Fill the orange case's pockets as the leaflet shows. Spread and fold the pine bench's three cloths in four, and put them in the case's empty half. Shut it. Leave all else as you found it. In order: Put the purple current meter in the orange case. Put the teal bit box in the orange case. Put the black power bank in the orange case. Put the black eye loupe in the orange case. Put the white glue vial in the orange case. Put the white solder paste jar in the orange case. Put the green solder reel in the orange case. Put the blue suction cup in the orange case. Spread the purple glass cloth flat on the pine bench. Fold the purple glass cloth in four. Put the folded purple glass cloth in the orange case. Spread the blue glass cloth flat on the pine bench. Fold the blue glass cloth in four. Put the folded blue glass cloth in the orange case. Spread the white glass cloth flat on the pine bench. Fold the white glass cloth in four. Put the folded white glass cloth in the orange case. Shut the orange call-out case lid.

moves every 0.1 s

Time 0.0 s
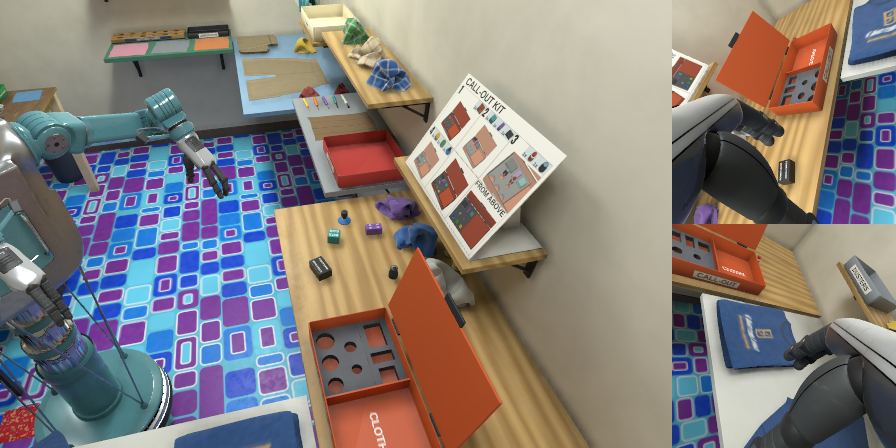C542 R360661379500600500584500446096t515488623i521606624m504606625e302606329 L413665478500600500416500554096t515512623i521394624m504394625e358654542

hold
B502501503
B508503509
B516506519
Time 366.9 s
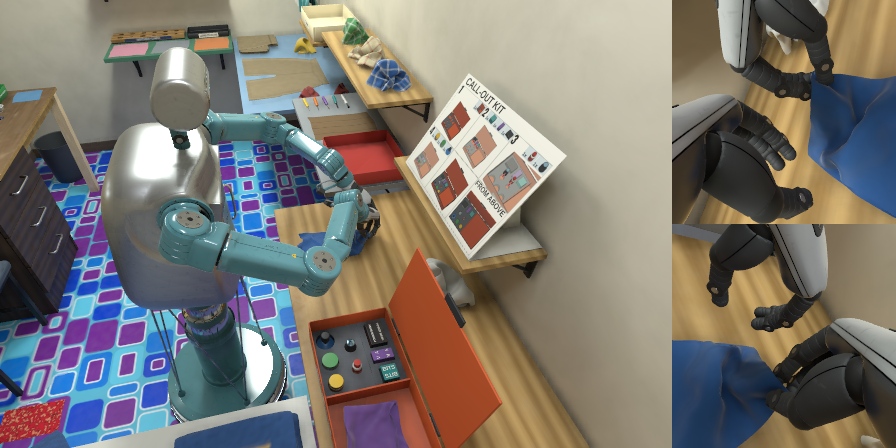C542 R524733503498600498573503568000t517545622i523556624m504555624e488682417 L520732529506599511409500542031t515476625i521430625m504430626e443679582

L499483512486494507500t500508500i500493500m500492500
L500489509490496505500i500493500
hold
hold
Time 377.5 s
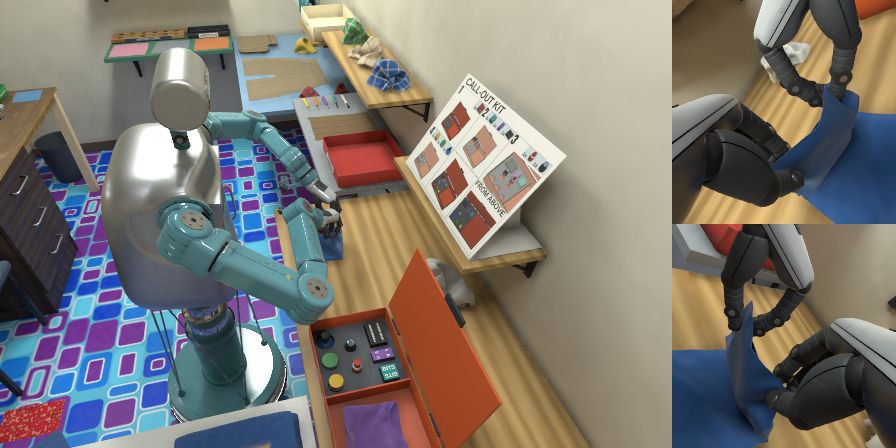C542 R493728498509599512572485567000t517545622i523556624m504555624e483690403 L492730521511599492409513540000t516458623i520443625m504443624e422684595

R478512497502500497500e491514498 L480510498502502495500
R478512497502501497500e490514498 L481511497502503496500
R479514497502500497500e490515499 L482512498501503496500
R479514497502500497500e489515498 L482513498501502496500
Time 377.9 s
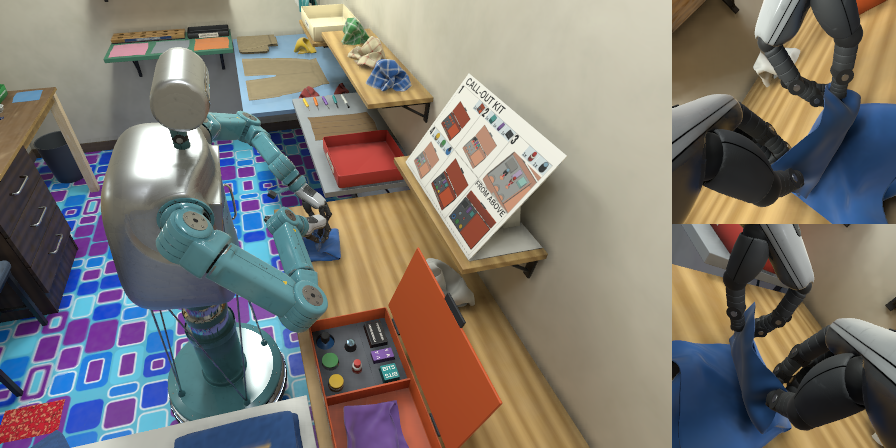C542 R484733497514598515572480566000t517545622i523556624m504555624e479696402 L484734520517598494412518544000t516458623i520443625m504443624e416686596

R480515497502500497500e489515498 L482514498501502496500
R480515498502500497500 L483513498502502496500
R482515497501500497500 L484513498502502496500
R484513497501500497500 L486512498501502496500
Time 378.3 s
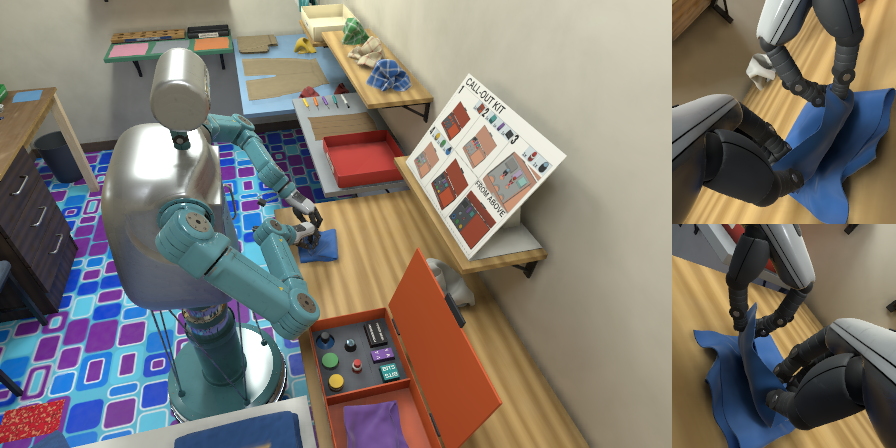C542 R476740496518597517571475566000t517546622i523556624m504555624e474702401 L477740519523597495415522547000t516458623i520443625m504443624e409690597

R488511498 L489510498
R490509499501500499500 L492508499
R494506499 L494506499500500499500
R496504499 L496504500
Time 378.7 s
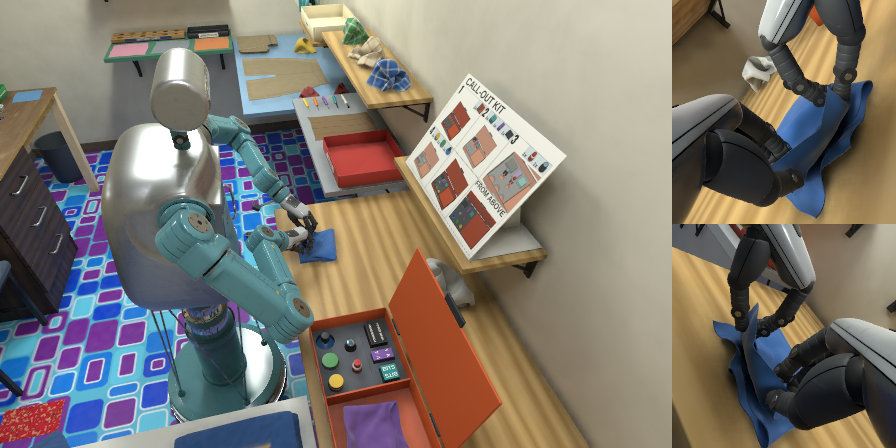C542 R472743495520596519570472565000t517546622i523556624m504555624e471705401 L473743519525597495416524548000t516458623i520443625m504443624e406692596

hold
hold
hold
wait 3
R499500500500500501500t501517492i497486494m500494498 Lt500492497i500507498
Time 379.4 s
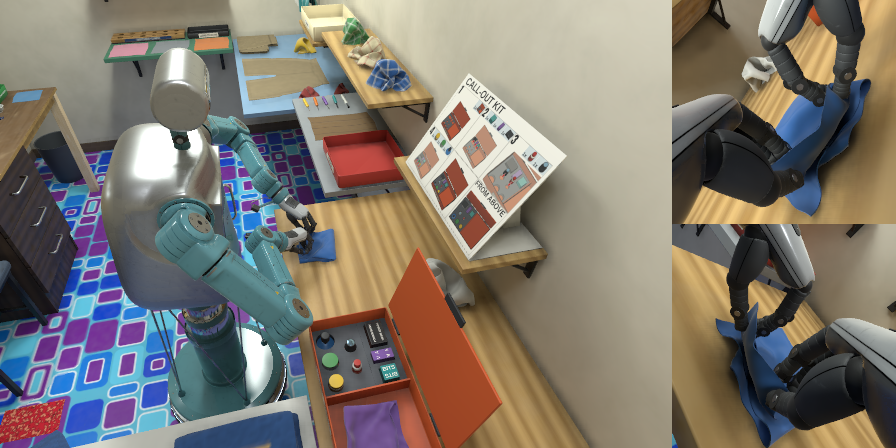C542 R471744495520596519571473565000t517546622i523556624m504555624e471705401 L473744519526597495416525548000t516458623i520443625m504443624e405692596

R498500499499500503500t500506497i497493497m500498499 L498500500500501501500t500499499i500503499m501500500
R496500499498500507500t499490502i498504500m500506501 L496499500500502504500t499509501i501496500m500495501
R496499499497499510500t499489503i499503501m500504501 L494498500499503506500t499508501i500497500m500497501
R495497499496499512500t499482503i500509501m500510501e508491502 L493498501499503506500t499513501i500491500m500492500
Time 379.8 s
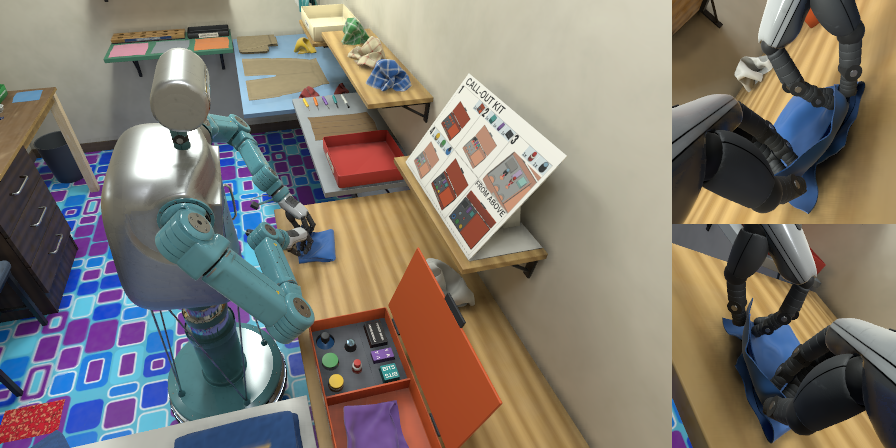C542 R470744494509598516572483567008t515537624i521560625m504560625e472705401 L471743519520598494416520550010t515465624i521440625m504440625e406690597

R494497499496499513500t500491502i500504501m500504501e509491503 L493498501499503506500t500505500i500497500m500498500
R493496499496499512500t500492500i500506500m500506500 L492497500499504507500t500507500i500494500m500494500
R493497499496499512500t500499500i500501500m500501500 L492497500499504507500t500502500i500498500m500497500
R494495499496499512500t500497500i500504500m500504500 L492495501499503506500t500504500i500496500m500495500
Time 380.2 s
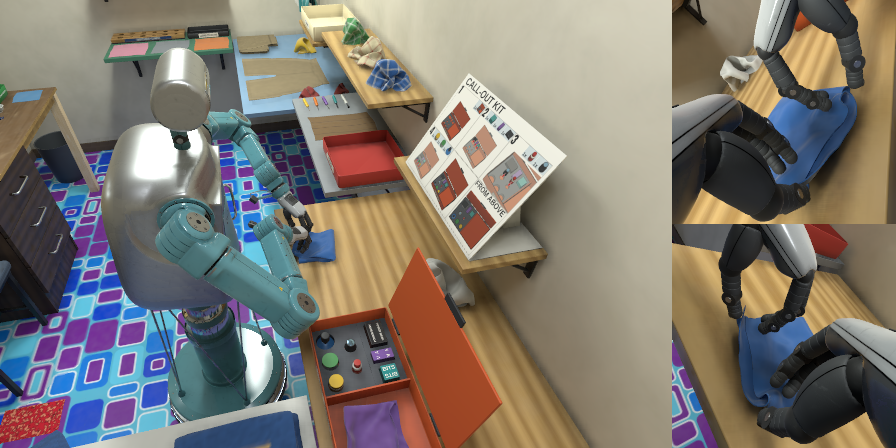C542 R466742494492599510573499568022t515528625i521565625m504565625e475702402 L467742519511599492417513554023t515472624i521435625m504434625e407686599

R494495498496500513500t500499500i500501500m500501500 L492494501499503506500
R495492499497500512500t500496500i500504500m500504500 L494492500499503506500t500504500i500497500m500497500
R496490499497499509500t500498500i500501500m500501500 L495491500499503505500i500497500m500498500
R499490500498499505500t500497500i500503500m500503500 L497490501499502504500
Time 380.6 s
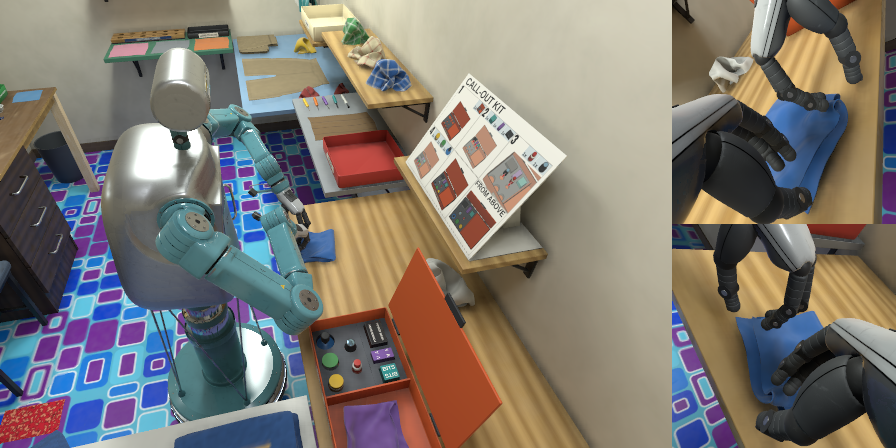C542 R464739493477597505572513568028t515525625i521568625m504568625e477699403 L464739519503599490419508558030t515475624i521431625m504431625e408682601

R501489500i500501500 L500490503499502502500t500502500i500498500m500498500
R505483500t500497500i500503500m500503500 L502485505500503502500
R508478500t500498500i500501500m500501500e510486502 L503480507500503502500t500503500i500498500m500497500
R512477501500501500500t500496500i500504500m500503500 L506477510499504502500m500498500
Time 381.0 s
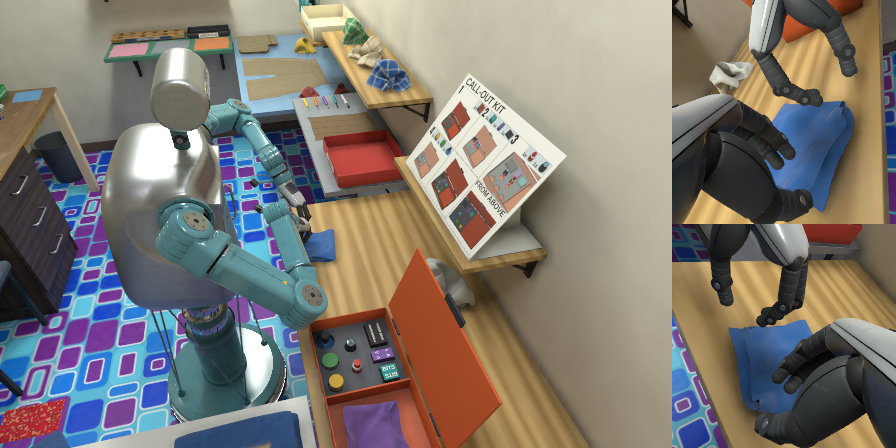C542 R466731493476597505572514568033t515523625i521571626m504571625e480696404 L465732521500599490421506561034t515478624i521429625m504428625e408677603

R515480503499503498500t500498500i500502500m500501500 L509479513499504502500i500498500
R516485504498506496500t500498500i500503500m500503500 L512482516
R516490505498508495500i500501500 L513486518499500500500t500501500m500499500
R516493506498509494500t501499500i500501500 L515490520499499499500
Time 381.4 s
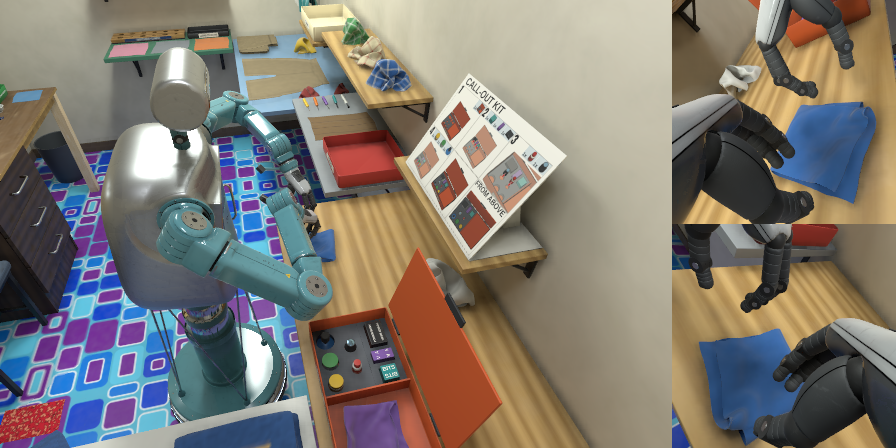C542 R473726495482598505578511561038t515521625i521574626m504574625e483692408 L470725528498599488422506563037t515479624i521427625m504427625e407670605

R517495506498509494500t501498500i500501500 L516492521499499498500i500499500
R518495507498509494500 L516493521
R518496507497509494500m500501500 L516493521500499499500t501501500m500499500
R518496507497509494500 L516493521500498498500
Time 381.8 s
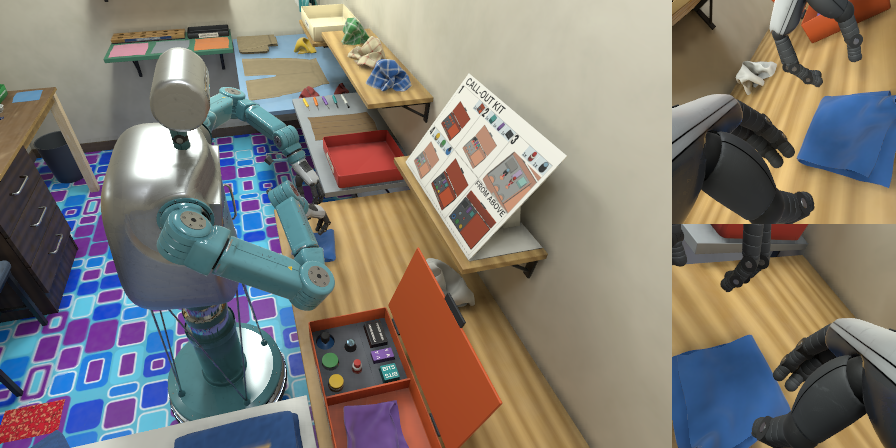C542 R480724497491600503586507550040t515519625i521575626m504575625e484691414 L477722537501599488422508562038t515479624i521427625m504426625e405667606

R518496507498509494500i500501500 L515494521i500499500
R517496506498508494500 L514494519499499499500t500501500
R514497505498507495500 L513494516499499499500
R510498504499505496500 L509496511e501494501
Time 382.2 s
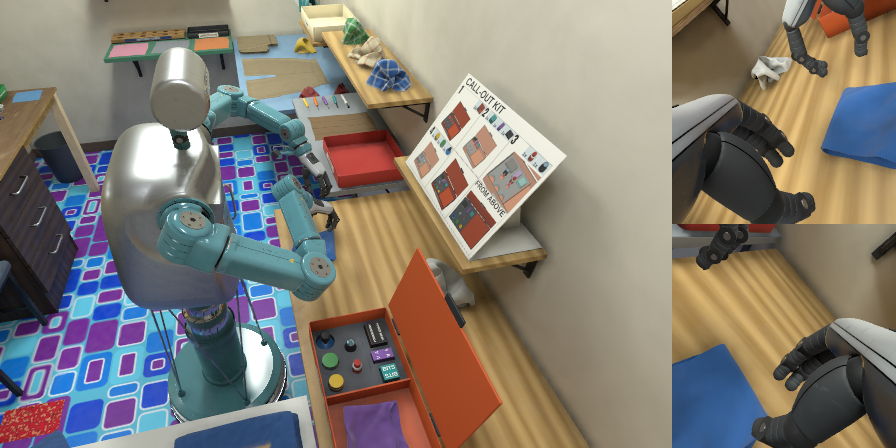C542 R487722500498600501592501540041t515519625i521575626m504575625e485689420 L483719544503599487421510560040t515480624i521426625m504426625e404666606

R506498503499503497500 L505498507
L503499503
L501500501
hold
hold
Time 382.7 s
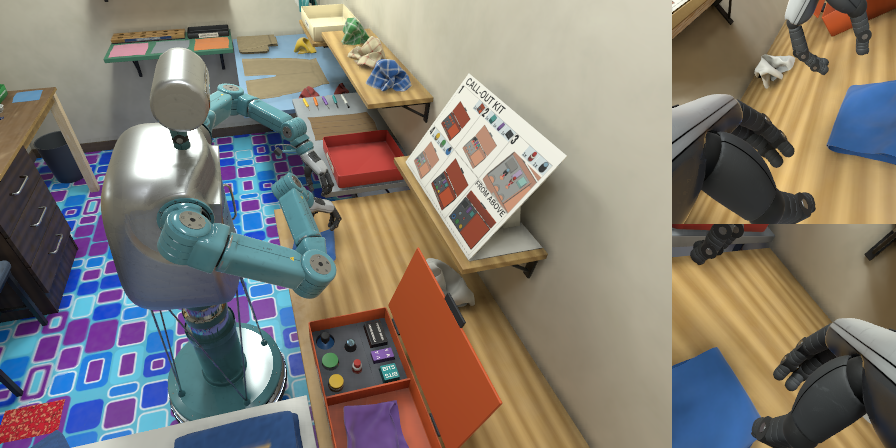C542 R488722500500600500592500539041t515519625i521575626m504575625e485689421 L484719545503599487421510560040t515480624i521426625m504426625e405664607

R501503502500502501500e501498502
R503507504500505501500t500499500
R505514508500509502500
R507519511499513503500
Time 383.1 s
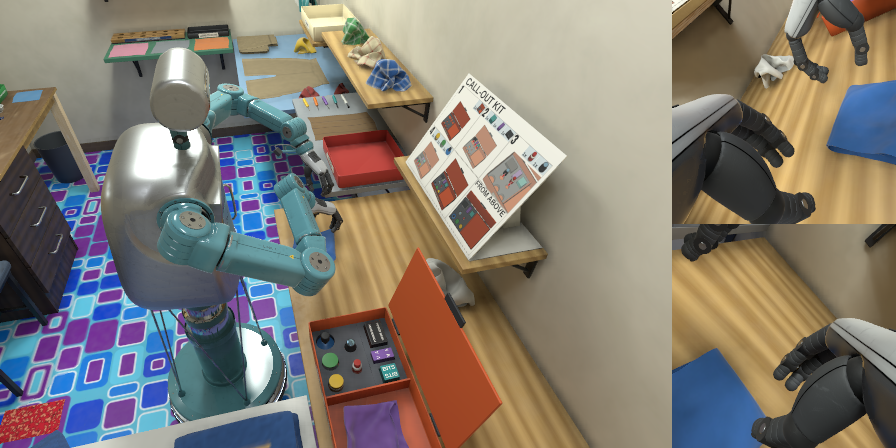C542 R490726502498600500595502530042t515518625i521575626m504575625e484689424 L484719545503599487421510560040t515480624i521426625m504426625e405664607

R508522512499515503500
R508523512499515503500m500501500
R507523511500513502500
R506522508500510502500
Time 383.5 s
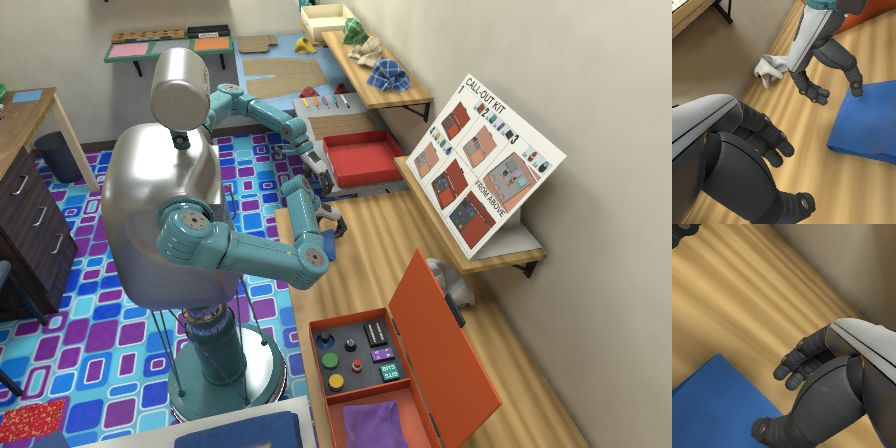C542 R493735507494600499599507510042t515518625i521575626m504576625e480693432 L484719545503599487421510560040t515480624i521426625m504426625e405664607

R504520505500506501500
R502519503
R501517501
R500515500e498503499
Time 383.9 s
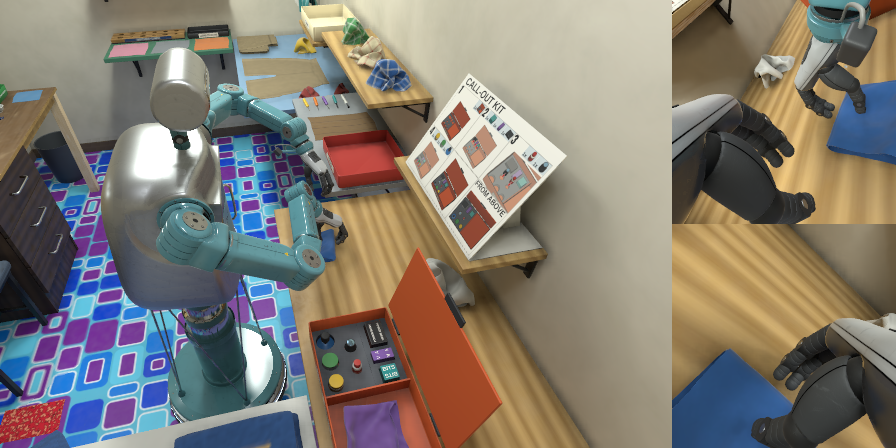C542 R494743508493600499600507507042t515518625i521575626m504576625e478696434 L484719545503599487421510560040t515480624i521426625m504426625e405664607

R500511500e500501499
R500506500
R500503500
hold
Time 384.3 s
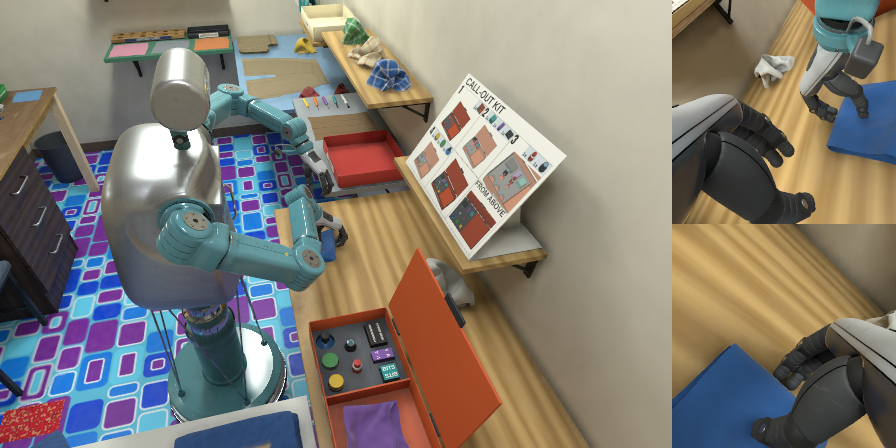C542 R494746508493600500600507507042t515518625i521575626m504576625e477697433 L484719545503599487421510560040t515480624i521426625m504426625e405664607

hold
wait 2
R500502500
R500503500
R500503500
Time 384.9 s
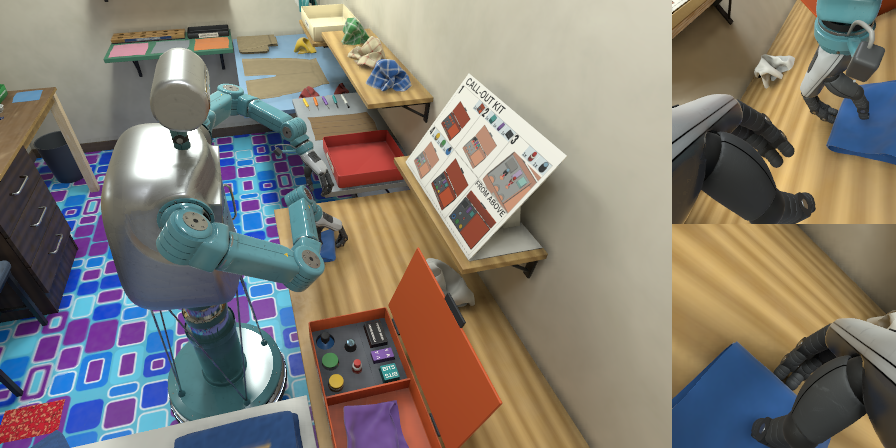C542 R494746508493600500600507507042t515518625i521575626m504576625e477697433 L484719545503599487421510560040t515480624i521426625m504426625e405664607

R500503500t500502500i500498500m500499500
R499503500t500507499i500496499m500498499
R499503500t500502500i500499500m500499500
R499503500t500506499i500496500m500498500
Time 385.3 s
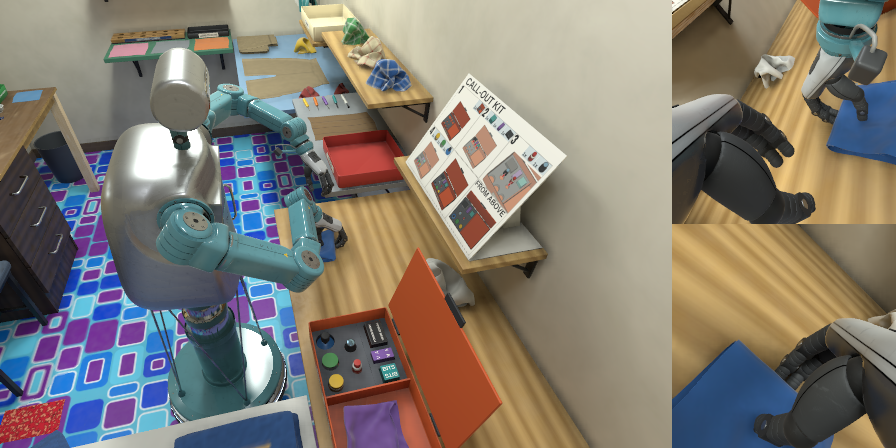C542 R494747508493600500600507507037t515522624i521573625m504575625e477698433 L484719545503599487421510560040t515480624i521426625m504426625e405664607

Rt500507499i500495500m500497500
hold
R499503499t501510498i500492498m500495499
R499503499t501511498i499491498m500494499
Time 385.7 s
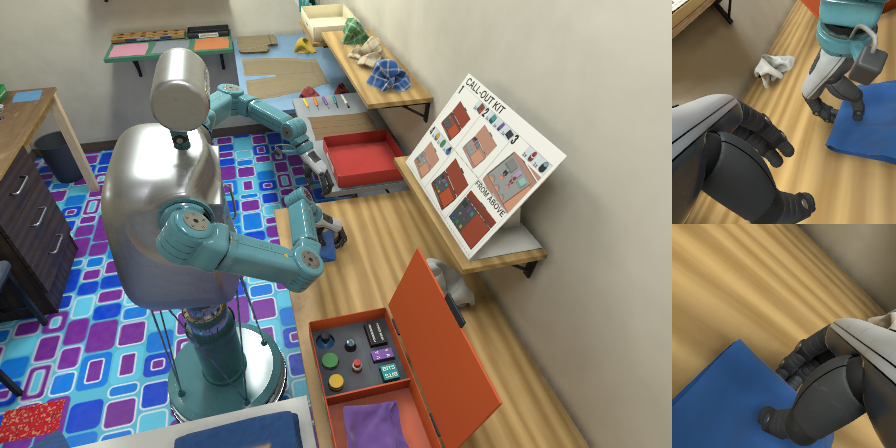C542 R494747508493600500600507507022t516531623i521567624m504570624e477698433 L484719545503599487421510560040t515480624i521426625m504426625e405664607

Rt501516495i499487497m500493498
R500502500t501514496i499490498m500494499
R500502500t500508498m500495500
Rt500500501i500498500
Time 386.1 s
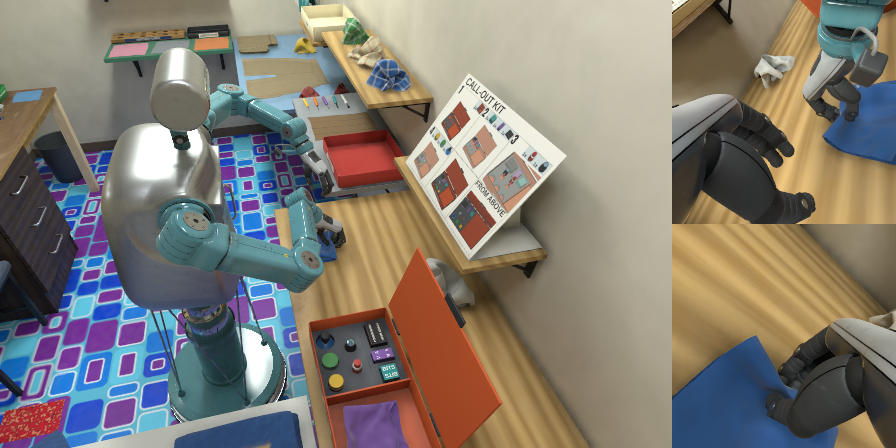C542 R494748508493600500600507507004t516542620i520559623m504563624e477698433 L484719545503599487421510560040t515480624i521426625m504426625e405664607

R499502500t499497502i501500501m500499501
Rt499495502i501501501
R499503500t499495502
Rt499494502i500502501
Rm500500501
Rt499493502i500503501
Rt499493502i500504501
R499503500t500500501i500500501
